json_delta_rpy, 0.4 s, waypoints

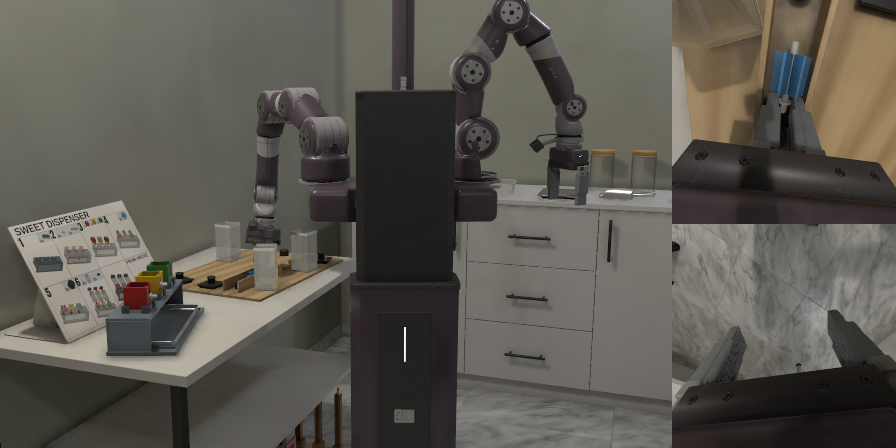R 55 -418 298, 0 0 -100, 92 40 0, 94. L 364 395 39, -14 8 -99, 42 91 1, 14. Base. Camera -1833 104 592, 98 3 -19, 3 -100 -1

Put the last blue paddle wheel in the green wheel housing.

{"right": {"position": {"x": 0.0, "y": 0.3, "z": 0.2}, "rotation": {"roll": 0.0, "pitch": -0.1, "yaw": 0.0}}, "left": {"position": {"x": 7.0, "y": -3.5, "z": -0.4}, "rotation": {"roll": 0.0, "pitch": 0.1, "yaw": 0.0}}, "base": {"forward": 0.2, "left": 0.0, "turn_left": 0.0}}
